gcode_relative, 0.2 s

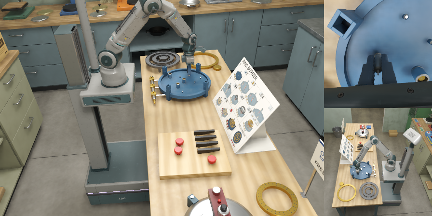R 512 92 69, 1 0 -100, 5 -100 0, 11. Base. Camera 313 -1391 922, 1 80 -60, 100 -5 -5

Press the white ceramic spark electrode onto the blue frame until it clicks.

G91 G1 X0.0 Y0.0 Z-0.5 A0.0 B0.0 C0.0 S0.3
